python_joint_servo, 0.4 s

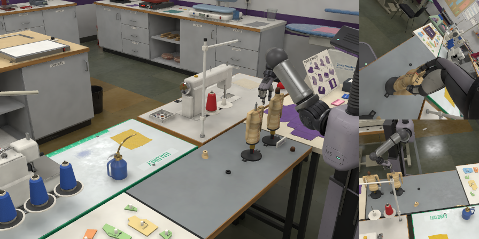R joints 161 41 -120 90 51 -101 -154, 7 -516 1070, -7 7 -100, 95 32 -4, 25, tips 12 13 104, 13 65 106, 5 36 62, -8 34 55. Torso joints 778. Base. Camera 1228 788 1795, -44 -79 -43, -87 49 0
arm.servo_j([2.816, 0.721, -2.102, 1.575, 0.883, -1.761, -2.685])
arm.gripper.move(0.025)
arm.move_thumb(0.012, 0.013, 0.104)
arm.move_index(0.013, 0.065, 0.106)
arm.move_middle(0.005, 0.036, 0.062)
arm.move_ring(-0.008, 0.034, 0.055)
torso.move(0.778)
base.move(0.000, 0.000, 0.000)

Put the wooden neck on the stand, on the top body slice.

arm.servo_j([2.812, 0.704, -2.116, 1.604, 0.871, -1.768, -2.705])
arm.move_thumb(0.013, 0.013, 0.104)
arm.move_index(0.013, 0.066, 0.105)
arm.move_middle(0.005, 0.036, 0.063)
arm.move_ring(-0.008, 0.034, 0.054)
